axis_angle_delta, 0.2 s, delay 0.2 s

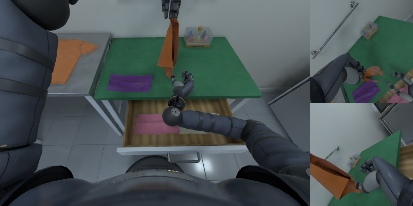R 521 -111 882, 96 27 -9, 27 -96 0, 35, tips 15 23 124, 21 72 125, 4 74 125, -13 74 122, -28 76 109. L 598 -68 1087, -20 4 -98, -96 20 21, 0, tips 19 -50 119, 22 -56 127, 5 -39 121, -12 -47 122, -28 -83 110. Base. Head 0 57. Camera 120 0 1264, 54 0 -84, 0 -100 0

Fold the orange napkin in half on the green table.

right position: 2.6 0.9 -0.3; rotation: 0.57 -0.82 -0.02 0.9; gripper: 2.6; thumb: 0.0 0.4 0.0; index: 0.0 -0.3 0.0; middle: 0.0 -0.3 0.0; ring: 0.0 -0.3 0.0; little: 0.0 -0.2 0.0
left position: 0.0 0.0 0.0; thumb: 0.2 -2.3 -1.5; index: -0.3 3.1 -1.5; middle: 0.0 0.2 -0.2; ring: 0.0 0.0 0.0
base: 0.0 0.0 0.0
